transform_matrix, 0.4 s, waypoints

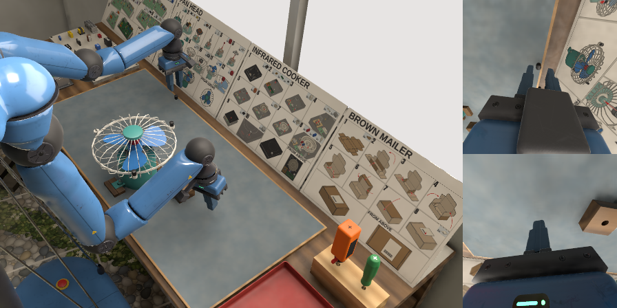R 478 -255 58, 16 -3 -99, -33 94 -8, 0. L 698 267 69, 0 -1 -100, 100 0 0, 27. Base. Camera -65 -974 1131, 46 55 -70, 78 -62 3
right matrix: -0.930 -0.333 0.157 0.478 -0.341 0.940 -0.026 -0.255 -0.139 -0.078 -0.987 0.058; gripper: 0.000
left matrix: -0.004 1.000 0.002 0.698 1.000 0.004 -0.008 0.267 -0.008 0.002 -1.000 0.069; gripper: 0.027
base: 0.000 0.000 0.000

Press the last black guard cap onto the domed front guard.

left matrix: -0.004 1.000 -0.001 0.695 1.000 0.004 0.000 0.268 0.000 -0.001 -1.000 0.029
